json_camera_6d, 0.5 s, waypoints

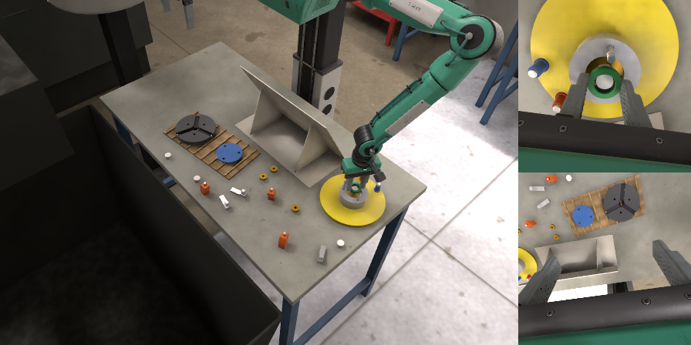R -229 -443 1193, 1 64 76, -65 -58 49, 110. L 315 42 1378, 1 65 76, -98 16 -12, 38. Base. Camera 2023, -1 -65 -76
{"right": {"position": [-0.229, -0.443, 1.193], "rotation": [-0.762, 0.498, -0.414, -0.648, -0.581, 0.493], "gripper": 0.110}, "left": {"position": [0.315, 0.042, 1.378], "rotation": [0.199, 0.746, -0.635, -0.980, 0.157, -0.123], "gripper": 0.038}, "base": [0.000, 0.000, 0.000]}

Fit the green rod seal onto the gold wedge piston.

{"right": {"position": [-0.229, -0.443, 1.193], "rotation": [-0.762, 0.497, -0.415, -0.648, -0.580, 0.494], "gripper": 0.110}, "left": {"position": [0.315, 0.055, 1.393], "rotation": [0.199, 0.746, -0.636, -0.980, 0.157, -0.123], "gripper": 0.028}, "base": [0.000, 0.000, 0.000]}
